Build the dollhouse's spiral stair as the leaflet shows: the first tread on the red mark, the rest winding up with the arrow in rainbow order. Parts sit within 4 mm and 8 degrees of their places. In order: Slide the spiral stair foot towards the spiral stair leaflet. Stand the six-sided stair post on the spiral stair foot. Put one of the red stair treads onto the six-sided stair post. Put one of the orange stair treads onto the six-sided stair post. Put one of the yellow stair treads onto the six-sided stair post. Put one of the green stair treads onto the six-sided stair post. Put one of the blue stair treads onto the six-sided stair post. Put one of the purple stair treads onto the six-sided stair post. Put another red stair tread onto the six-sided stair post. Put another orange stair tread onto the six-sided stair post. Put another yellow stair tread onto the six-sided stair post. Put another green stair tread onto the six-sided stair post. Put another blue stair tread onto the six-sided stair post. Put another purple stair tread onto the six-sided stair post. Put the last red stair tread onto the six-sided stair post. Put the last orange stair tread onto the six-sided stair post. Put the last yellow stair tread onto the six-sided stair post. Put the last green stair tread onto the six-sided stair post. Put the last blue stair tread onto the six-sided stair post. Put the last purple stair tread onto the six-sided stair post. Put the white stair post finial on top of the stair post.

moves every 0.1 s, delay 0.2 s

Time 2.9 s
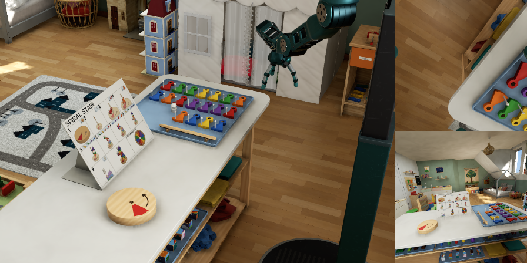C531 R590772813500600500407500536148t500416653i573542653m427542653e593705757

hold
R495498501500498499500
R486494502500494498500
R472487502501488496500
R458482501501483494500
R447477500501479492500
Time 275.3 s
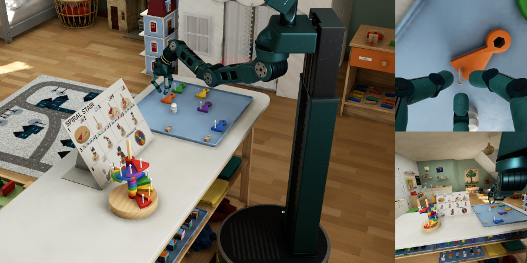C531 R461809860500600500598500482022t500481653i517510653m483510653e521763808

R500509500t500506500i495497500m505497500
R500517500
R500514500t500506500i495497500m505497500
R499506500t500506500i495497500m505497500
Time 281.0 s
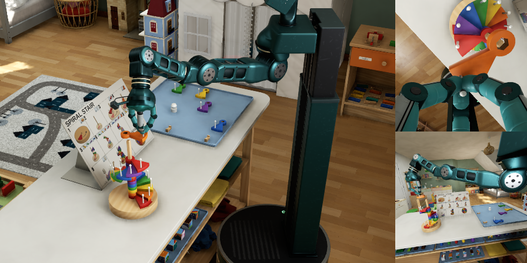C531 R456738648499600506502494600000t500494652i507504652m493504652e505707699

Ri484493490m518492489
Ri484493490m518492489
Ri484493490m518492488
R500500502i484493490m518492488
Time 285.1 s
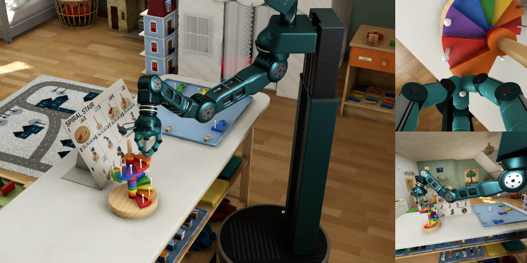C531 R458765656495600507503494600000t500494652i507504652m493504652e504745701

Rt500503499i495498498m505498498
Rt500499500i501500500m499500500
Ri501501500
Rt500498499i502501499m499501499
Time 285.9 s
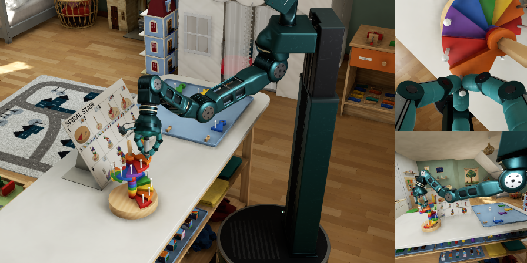C531 R458765656495600507503494600005t500490652i510506652m490506652e504745701

Rm496502500
Rt500498500
Rt500499500
R500499500
R500496500
R501491500
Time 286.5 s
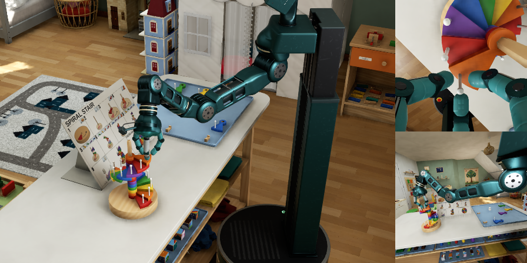C531 R458765656495600507503494600021t500481652i516509653m483510652e504745701

R505482498
R508473498
R504468506501500503500
R495467516502501506500
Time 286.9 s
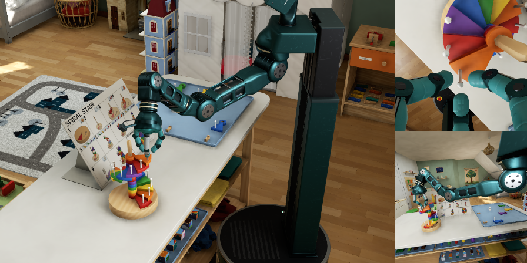C531 R458760656495600506503494600022t500481652i516509653m483510652e504742701

R480471530503502509500
R467476541505502511500
R461482548506501512500
R459486550507499513500
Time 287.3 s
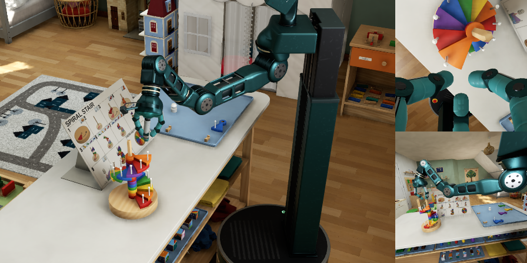C531 R456747663487599509505491600022t500481652i516509653m483510652e502735702

R460490551508497513500
R461493552509496513500
R462496553511495513500
R463497555512494513500
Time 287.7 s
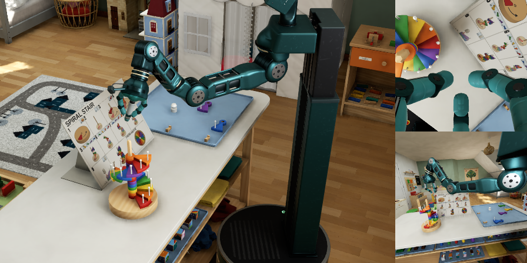C531 R438740685468593518506483598022t500481652i516509653m483510652e496733711

R465498556513492512500
R467499558515490511500
R469501559517489511500
R472501560518488510500
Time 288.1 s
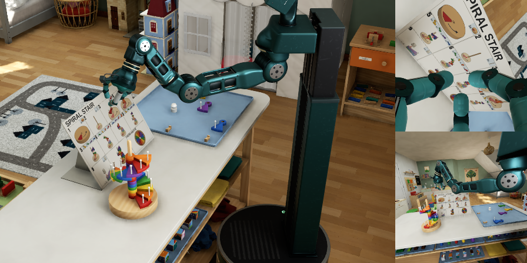C531 R421738709449581529502467594022t500481652i516509653m483510652e491735723

R475500561519486509500
R477500563521484508500
R480501565523481507500
R484501566524479506500
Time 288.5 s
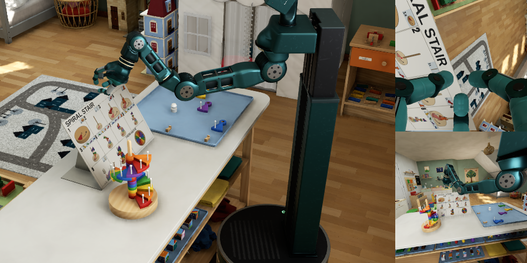C531 R407738736432563538492443581022t500481652i516509653m483510652e488740736

R489502566527476505500
R495502566529474503500
R502503564530472501500
R510504563530471499500
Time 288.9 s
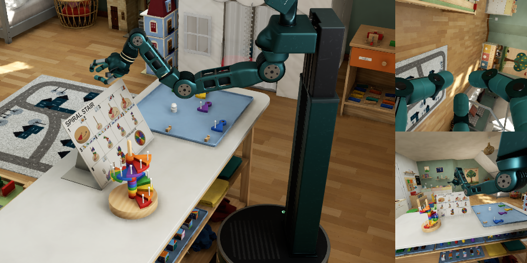C531 R400738765416542533477416550022t500481652i516509653m483510652e489747753

R518508561530472496500
R525513558529473493500
R531518554527476490500
R535522552524479488500
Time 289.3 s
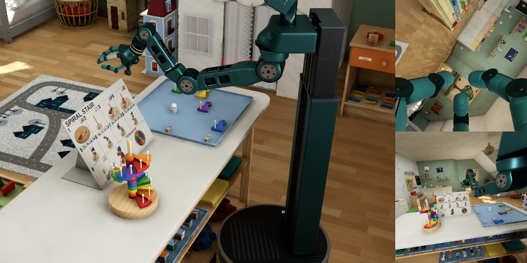C531 R403740792407534511466406496022t500481652i516509653m483510652e494753773

R537525548520482486500
R539528546517485485500
R540532543514487484500
R541532540512489483500
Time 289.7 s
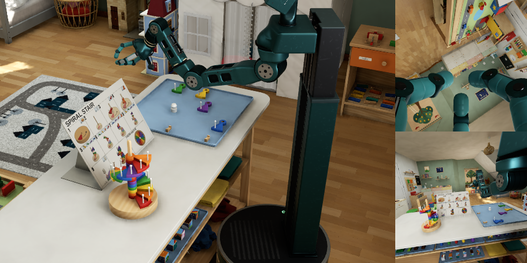C531 R418749815413548495459422452022t500481652i516509653m483510652e501756788

R543532537510491483500
R545533534508492483500
R547534532506493482500
R548533530504494482500
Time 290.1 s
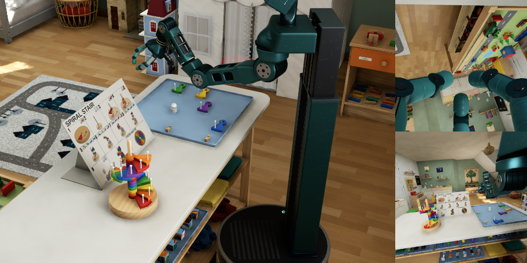C531 R437764833428569492453444432022t500481652i516509653m483510652e509759797

R548532529504494482500
R549530530504494482500
R550529531505493482500
R549527533506493483500
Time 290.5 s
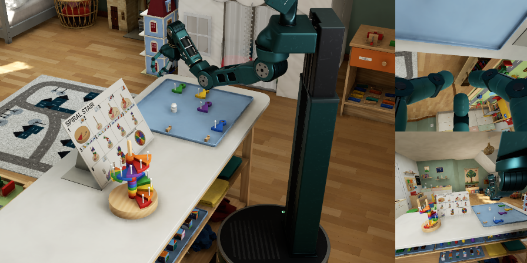C531 R458779847450586492448463423022t500481652i516509653m483510652e516763803

R550526533506493483500
R548523529506493484500
R530514518504496490500
R510505506
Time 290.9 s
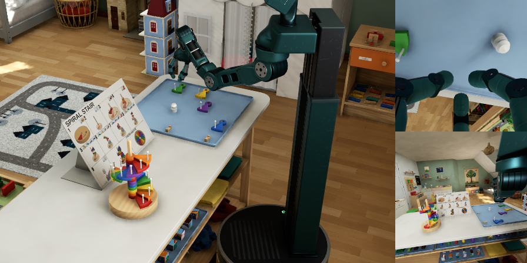C531 R478790860472596494449480416022t500481652i516509653m483510652e523767807

hold
hold
hold
hold
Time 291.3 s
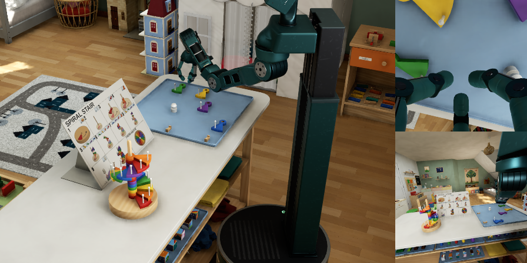C531 R489796866484599497452490413022t500481652i516509653m483510652e526769808

hold
R499499499
hold
hold
hold
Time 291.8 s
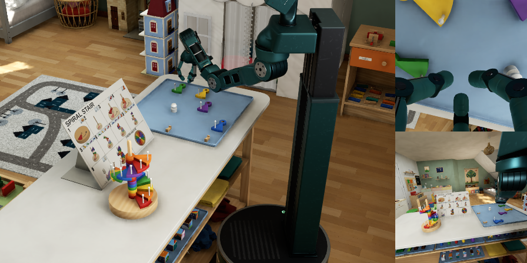C531 R489795866484599497451490413022t500481652i516509653m483510652e526769808

R520510510501497493500
R538521519503495487500
R534526517502496489500
R520525509501497493500
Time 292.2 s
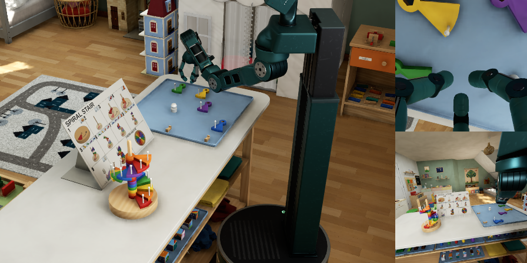C531 R492797868488599498453492412022t500481652i516509653m483510652e527770808

R509519503
R502513500
hold
hold
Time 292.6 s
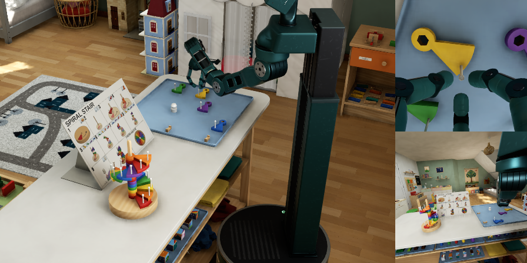C531 R503808873500600500456500410022t500481652i516509653m483510652e531774807

R500500500
hold
R500502499t500503500i497498500m502499500
R500509500500499499500t500505500i495497500m504498500
R501516500
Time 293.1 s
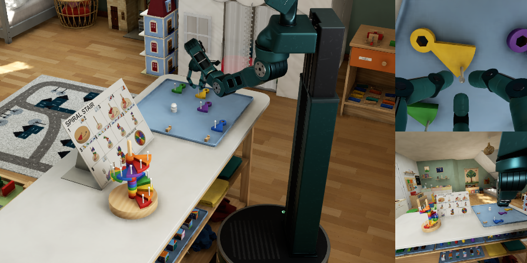C531 R503809873500600500456500410022t500481652i516509653m483510652e531775807

R501513500500499500500t500505500i495497500m504498500
R500506500t500505500i495497500m504498500
Rt500505500i495497500m504498500
R500499500t500505500i495497499m504498500
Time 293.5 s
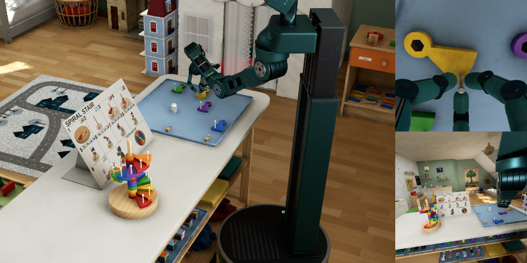C531 R503814873500600500457500409012t500486652i512507653m487508652e532776806

R500494500t500505500i495497499m504498500
R500489500t500505500m504498500
R500479500t500503498i496498497m504498497
R500470500t500507495i490494493m510494493
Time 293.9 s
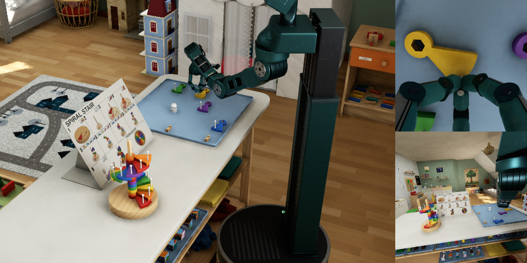C531 R503813873500600500458500409002t500491653i507504653m490506653e532776806

R500463500t500512492i484491489m516491489
R500461500i484491489
R500468500
R500479500i485492490
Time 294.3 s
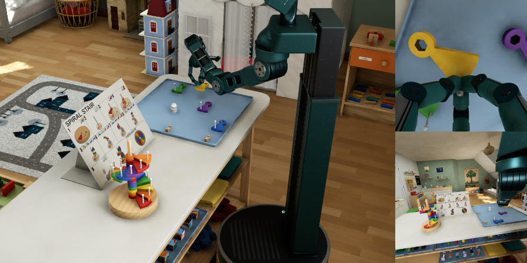C531 R503801873500600500458500409000t500493652i506503652m491505652e530772808

R500490500m516491490
hold
hold
hold
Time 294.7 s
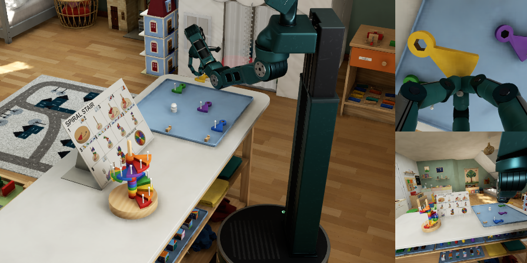C531 R503791873500600500458500409000t500493652i505503652m491505652e529767811

hold
B500500496
B500500485
B500500468
B500500453
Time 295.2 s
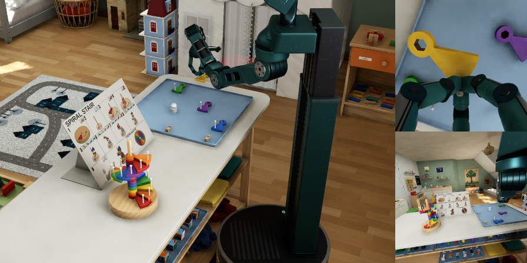C531 R504791874500600500457500410000t500493652i505503652m491505652e529767811

R502500501 B500500442
B500500434
B500500431
B500500433
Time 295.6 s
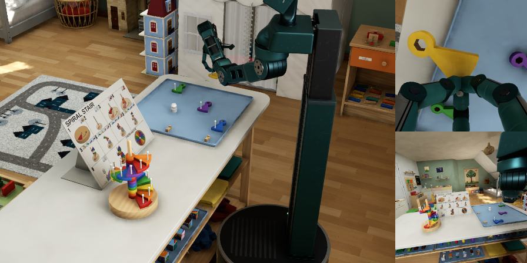C531 R524791885500600500444500417000t500493652i505503652m491505652e537767819

B500500439
B500500449
B500500463
B500500478
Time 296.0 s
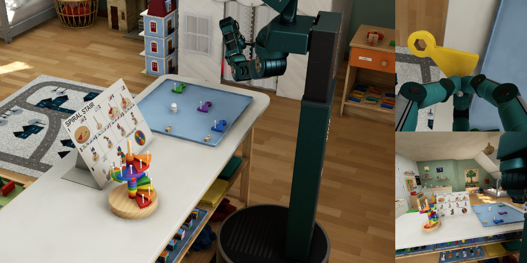C531 R549791895500600500430500428000t500493652i505503652m491505652e552767828

R499499499i486493491
R498499499
hold
hold
